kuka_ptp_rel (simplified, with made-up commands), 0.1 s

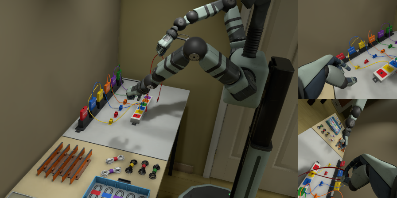R joints 160 25 26 113 5 -22 -68, 494 -98 382, 27 -5 -96, 36 93 5, 0, tips 15 33 90, 16 44 91, 6 38 52, -8 36 47. L joints 134 25 16 108 -2 5 -6, 558 136 220, -2 -45 -89, -100 1 1, 13, tips 13 -21 105, 13 -57 105, 6 -37 63, -8 -34 55. Torso joints 770. Base. Camera 221 1475 945, 17 -87 -46, -97 -24 10

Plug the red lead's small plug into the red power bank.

R: PTP_REL {A1 0.16, A2 -0.32, A3 0.41, A4 -3.89, A5 -1.18, A6 -5.40, A7 -2.34}
L: GRIP(12.9)
